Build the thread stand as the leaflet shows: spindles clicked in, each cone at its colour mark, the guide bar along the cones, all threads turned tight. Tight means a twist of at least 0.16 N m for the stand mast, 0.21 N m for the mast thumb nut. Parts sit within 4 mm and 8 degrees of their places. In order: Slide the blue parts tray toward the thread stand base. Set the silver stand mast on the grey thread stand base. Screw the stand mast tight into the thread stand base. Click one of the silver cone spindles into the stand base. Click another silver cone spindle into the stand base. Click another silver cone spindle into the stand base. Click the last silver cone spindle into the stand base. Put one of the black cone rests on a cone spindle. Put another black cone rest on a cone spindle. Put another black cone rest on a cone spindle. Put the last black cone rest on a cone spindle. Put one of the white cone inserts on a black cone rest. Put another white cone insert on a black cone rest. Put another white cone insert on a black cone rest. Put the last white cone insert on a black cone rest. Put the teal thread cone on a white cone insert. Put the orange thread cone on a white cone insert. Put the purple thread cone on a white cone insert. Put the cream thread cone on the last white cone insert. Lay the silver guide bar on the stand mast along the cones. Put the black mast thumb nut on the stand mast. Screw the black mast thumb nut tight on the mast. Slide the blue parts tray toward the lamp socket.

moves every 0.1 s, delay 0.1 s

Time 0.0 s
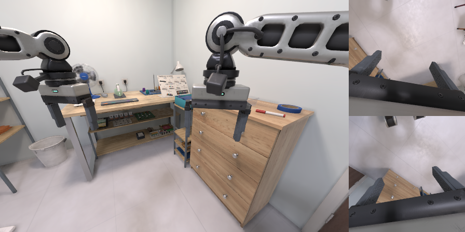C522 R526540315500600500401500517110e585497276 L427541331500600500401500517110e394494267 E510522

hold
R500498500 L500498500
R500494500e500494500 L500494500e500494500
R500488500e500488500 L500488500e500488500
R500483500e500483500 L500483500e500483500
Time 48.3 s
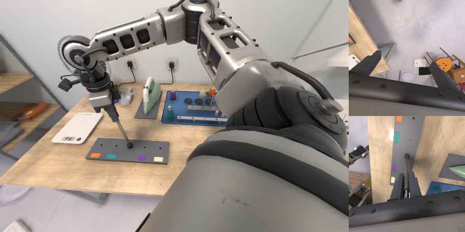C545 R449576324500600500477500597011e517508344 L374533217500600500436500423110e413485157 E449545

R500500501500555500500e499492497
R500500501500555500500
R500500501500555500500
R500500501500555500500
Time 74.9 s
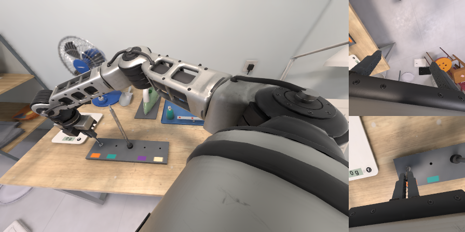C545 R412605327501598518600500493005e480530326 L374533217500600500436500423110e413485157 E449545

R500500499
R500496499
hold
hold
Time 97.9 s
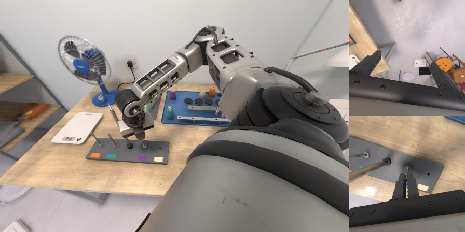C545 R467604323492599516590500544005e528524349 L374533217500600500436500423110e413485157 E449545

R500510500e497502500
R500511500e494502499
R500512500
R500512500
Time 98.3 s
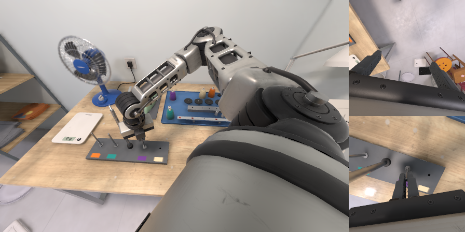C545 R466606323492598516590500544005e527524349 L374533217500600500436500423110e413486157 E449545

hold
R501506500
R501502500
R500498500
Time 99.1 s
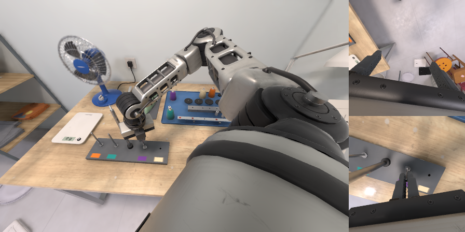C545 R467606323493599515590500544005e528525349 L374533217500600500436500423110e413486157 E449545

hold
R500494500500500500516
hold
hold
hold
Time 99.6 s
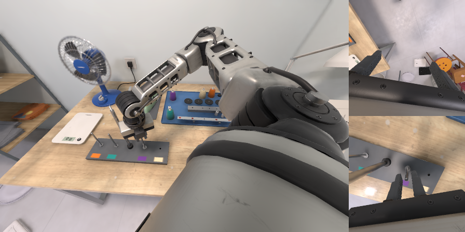C545 R467605323492599515590500544021e528524349 L374533217500600500436500423110e413486157 E449545

hold
hold
hold
R500487500
R500472500
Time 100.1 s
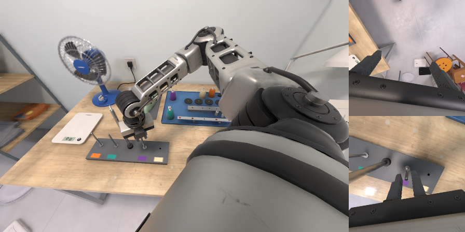C545 R467605323493599515590500544021e528524349 L374533217500600500436500423110e413486157 E449545

R502459501
R507452504500501500500e518478497
R519457511500503500500
R532468518500504500500
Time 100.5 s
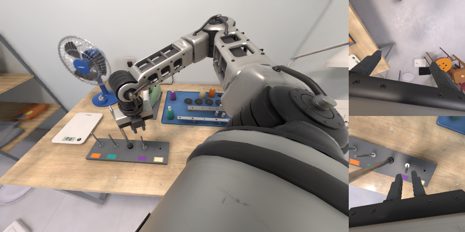C545 R468588324492599515590500544021e534516348 L374533217500600500436500423110e413486157 E449545

R541483524500505499500
R546497528500506499500
R548504529500507499500
R548506528500506500500
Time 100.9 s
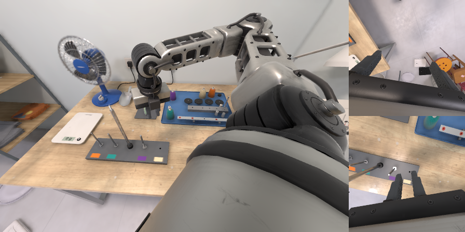C545 R485579333493599516593500537021e557519345 L374533217500600500436500423110e413485157 E449545

R547506528501506500500
R547506528501506499500
R548506529500506499500e540528467
R548506529500507499500e535526467
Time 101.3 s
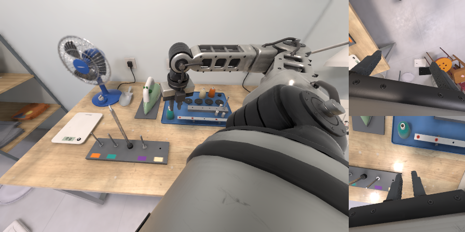C545 R506582345495598517596500528021e581530334 L374533217500600500436500423110e413485157 E449545

R547506528500507500500e527523468
R548506528500506499500
R547506528501506499500
R547506528501506499500
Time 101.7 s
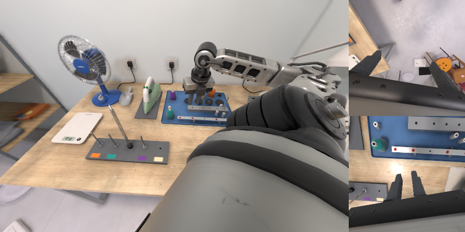C545 R527584358496599516598500519021e594541319 L374533217500600500436500423110e413485157 E449545

R547505529501506500500e510510480
R548505528500506500500e507510484
R548506528500507499500e505505489
R547506528500507499503e503502494
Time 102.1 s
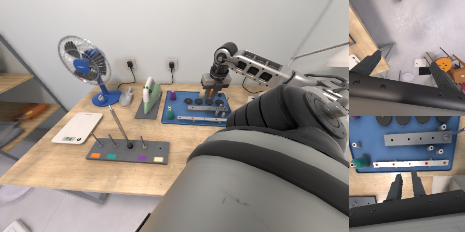C545 R548587370498599517600501510021e599545310 L374533217500600500436500423110e413485157 E449545

R547505528501506500500e501500498
R547505528501506500500e500500500
R544505527501506499500e498499504
R539506525501505499500
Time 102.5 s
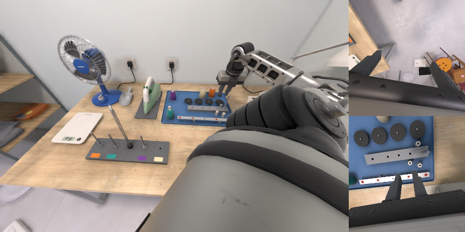C545 R569589382500599517600500500024e600545308 L374533217500600500436500423110e413485157 E449545

R527510518501504500500
R515513510501503500500
R506509505
R501503502
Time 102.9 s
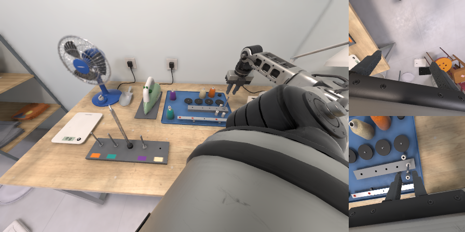C545 R582593390501599517600501494024e599545310 L374533217500600500436500423110e413485157 E449545

hold
R499500500
R499502500
R499510500
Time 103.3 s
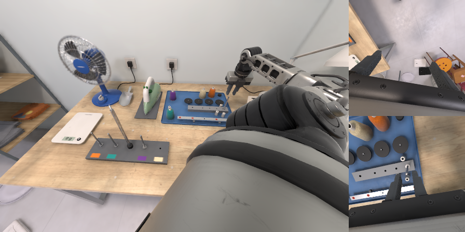C545 R582594390501598518600500493024e599545310 L374533217500600500436500423110e413485157 E449545

R499518500
R499521500e498506502
R499519500
R500511500500500500500
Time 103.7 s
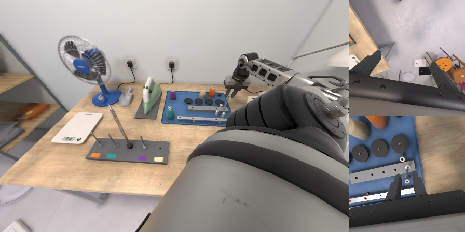C545 R582601390501598517600500493024e598546310 L374533217500600500436500423110e413485157 E449545

R500503500
hold
R500500500500500500475
hold
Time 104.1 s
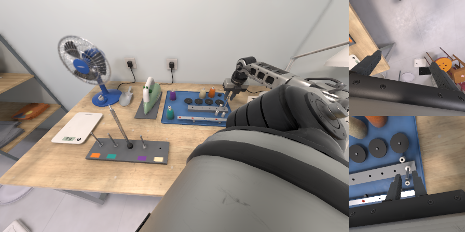C545 R582604390501598517600500493022e598546310 L374533217500600500436500423110e413485157 E449545

hold
hold
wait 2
R498490499
R494480496
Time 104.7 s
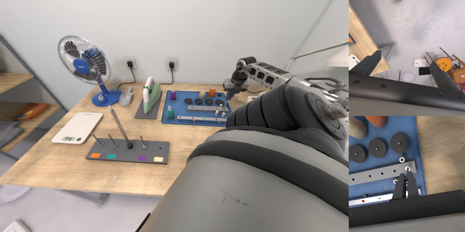C545 R582604390501598517600500493005e598546310 L374533217500600500436500423110e413485157 E449545

R482478488
R471481480e504502492
R464483474e503504492
R461485471e502503494
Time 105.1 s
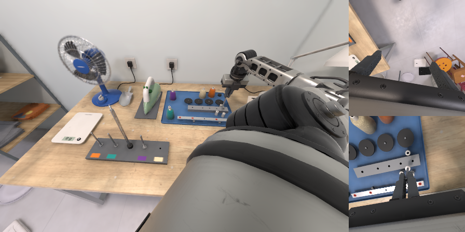C545 R575595385501598518600500493005e600545308 L374533217500600500436500423110e413485157 E449545

R458489470e501501497
R457495469e500501500
R457499469e498499504
R457502469e496499508
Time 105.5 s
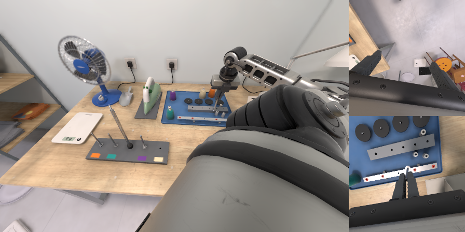C545 R557590372502598518600500493005e600546306 L374533217500600500436500423110e413485157 E449545

R456504469e494496513
R456505469e492494517
R457506469e489492521
R457505469e484487527
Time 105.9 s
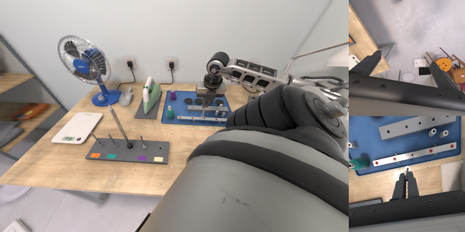C545 R538592359502598518600499493005e598545312 L374533217500600500436500423110e413485157 E449545

R457505469e479484532
R457505469e472477537
R457505470
R457506469
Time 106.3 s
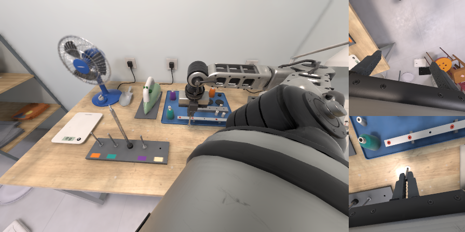C545 R519594345502598518600500493005e589537326 L374533217500600500436500423110e413485157 E449545

R457507469
R457507470
R458507470e435487527
R461507472e438494519
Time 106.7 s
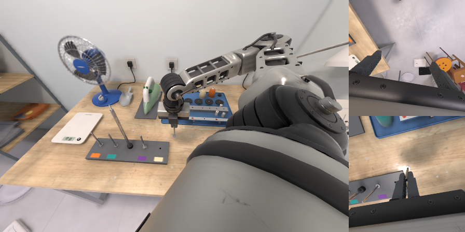C545 R500597332502598518600499493005e566525343 L374533217500600500436500423110e413485157 E449545

R470506478e451496511
R479503485
R489501492
R496500498
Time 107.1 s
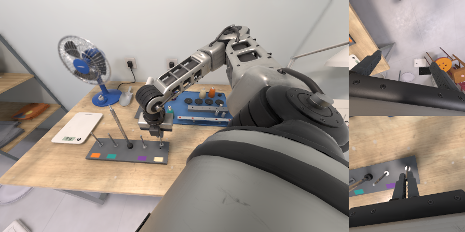C545 R486600322502598518600500493005e544523349 L374533217500600500436500423110e413485157 E449545

hold
hold
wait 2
R500500501
hold
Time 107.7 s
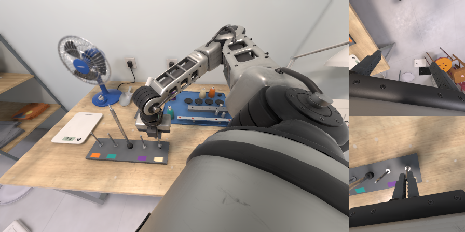C545 R485600321501598517600500493005e542523349 L374533217500600500436500423110e413485157 E449545

R500500501
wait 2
R500502499
R500505498
R500508498
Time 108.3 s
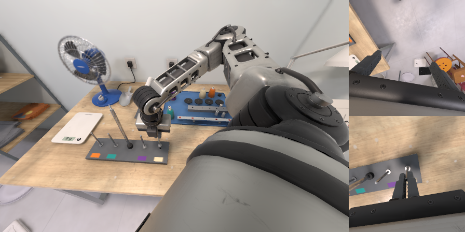C545 R485600322501598517600500493005e542523349 L374533217500600500436500423110e413485157 E449545

R501509499
R500506500
R500502500
hold
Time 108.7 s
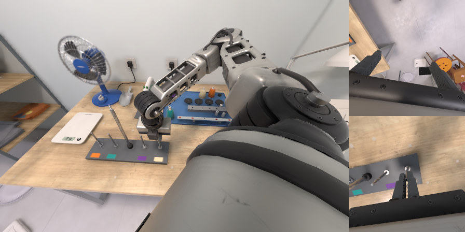C545 R485603321501598518600500493005e541525349 L374533217500600500436500423110e413485157 E449545

hold
R500505500
R500510500
R500511500
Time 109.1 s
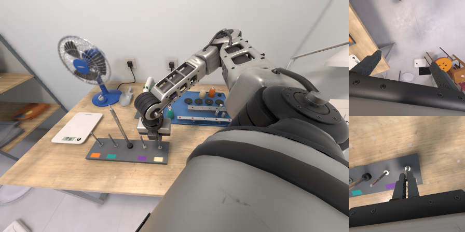C545 R485605321501598517600500493005e541525349 L374533217500600500436500423110e413485157 E449545

R500512500
hold
hold
R500504500
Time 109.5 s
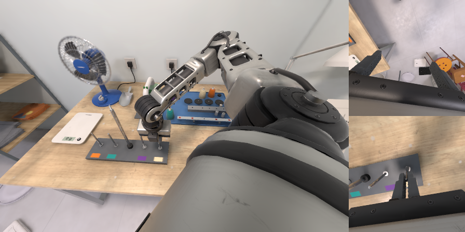C545 R485606322501598518600500493006e540526350 L374533217500600500436500423110e413485157 E449545

R500500500
R500496500
R500493500
R500492500
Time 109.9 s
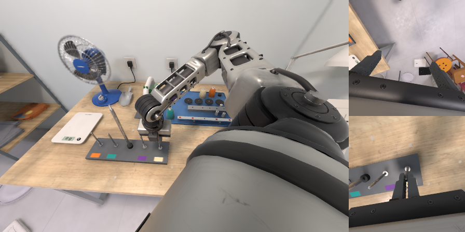C545 R485606321501598517600500493006e541526349 L374533217500600500436500423110e413485157 E449545

hold
hold
hold
hold
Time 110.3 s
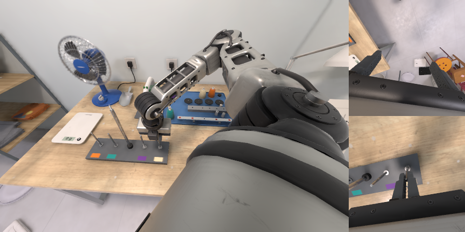C545 R485604321501598517600500493006e541526349 L374533217500600500436500423110e413485157 E449545

hold
R500500499
R499501499
hold
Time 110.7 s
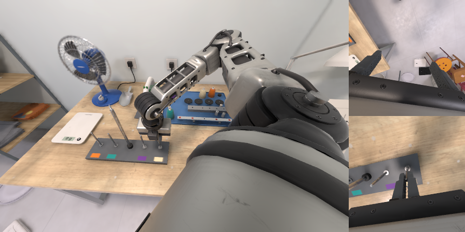C545 R485604321501598517600500493006e541526349 L374533217500600500436500423110e413485157 E449545

R500500500
hold
hold
R500492500
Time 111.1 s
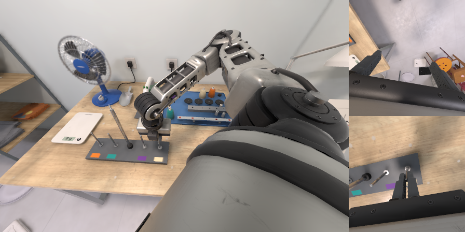C545 R485604321501598517600500493006e541526349 L374533217500600500436500423110e413485157 E449545

R500486500e502491499
R500490500
hold
R500500500
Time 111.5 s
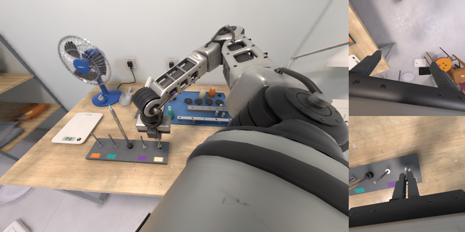C545 R485601321501598517600500493006e542523349 L374533217500600500436500423110e413485157 E449545

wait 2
R500503500
R500506500
R500508500
R500507500
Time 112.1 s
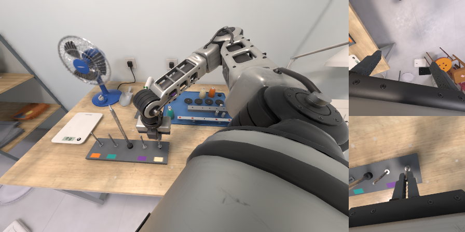C545 R485602321501598517600500493006e541524349 L374533217500600500436500423110e413485157 E449545

R500504500
hold
hold
R500505500
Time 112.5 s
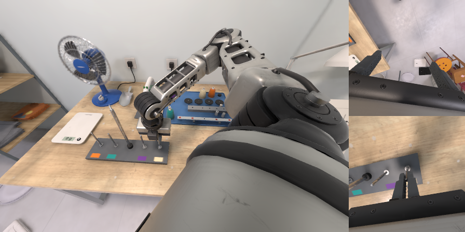C545 R485604321501598517600500493006e541525349 L374533217500600500436500423110e413485157 E449545

R501510500
R501512500
R500511500
hold
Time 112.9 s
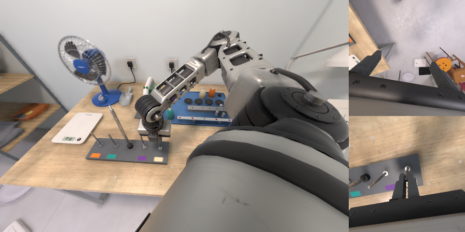C545 R485606321501598518600500493006e540526350 L374533217500600500436500423110e413486157 E449545

hold
R500504500
R500500500
R500496499
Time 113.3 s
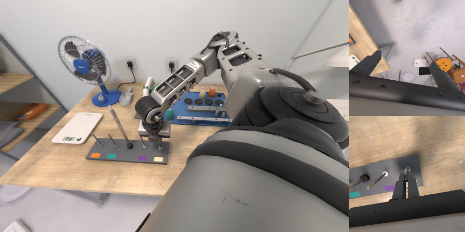C545 R485607321501598518600500493006e540527349 L374533217500600500436500423110e413485157 E449545

R500494499
R500493500
hold
hold
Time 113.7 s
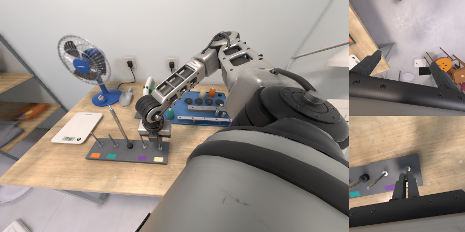C545 R485607321501599517600500493006e541527349 L374533217500600500436500423110e413485157 E449545

R500493500500500500516
hold
R500495499
hold
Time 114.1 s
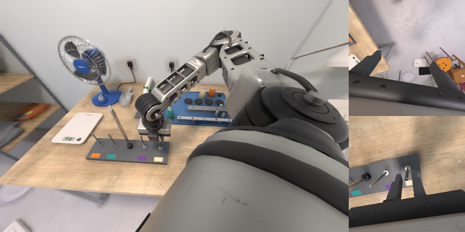C545 R485605321501599517600500493022e541526349 L374533217500600500436500423110e413485157 E449545

hold
hold
hold
R501493508501502500500
R502487518502504500503
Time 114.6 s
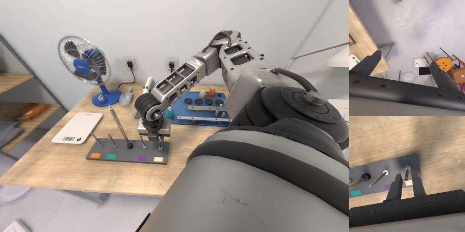C545 R485605321501599517600500493022e541526349 L374533217500600500436500423110e413485157 E449545

R505488533504507499500
R509493546505510499507e523496496
R515497552505512499500e527497495
R520500552506513499508
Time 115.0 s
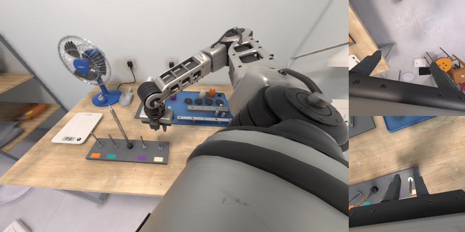C545 R488601335504598522599500483029e549524348 L374533217500600500436500423110e413485157 E449545

R525504550506513498500
R529507548506513498508
R530507548506513498500
R530507547506513497507
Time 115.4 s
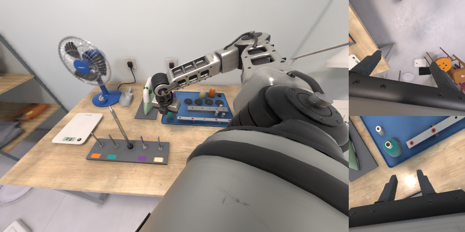C545 R498603357511595528593500464045e560527345 L374534217500600500436500423110e413486157 E449545

R531508547506513497500
R531508547506513497508
R530508547506512496500
R529508547506512496505
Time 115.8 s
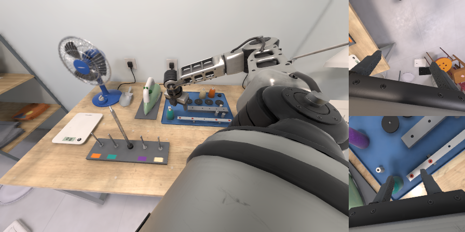C545 R512606378521592533584500446060e565529343 L374534217500600500436500423110e413486157 E449545

R526511547505512497500
R522514547504511497503
R517518546504510497500
R512521544504508497500
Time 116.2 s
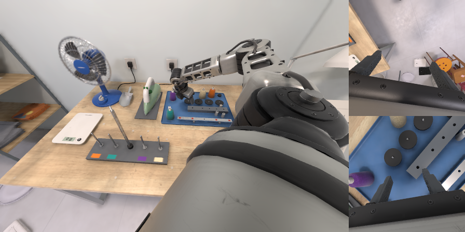C545 R525612401534588534571499430068e557532346 L374534217500600500436500423110e413486157 E449545

R507519535503505498500
R502514523502503499500
R499507511
R498502503
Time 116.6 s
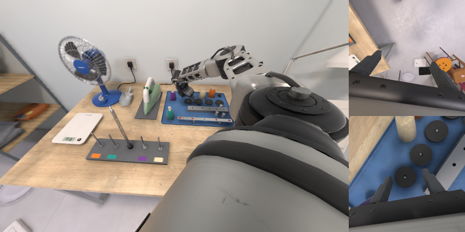C545 R529619414539586534566500425068e548536348 L374534217500600500436500423110e413486157 E449545

hold
R499500500
R499501500
R498506501
R498511501
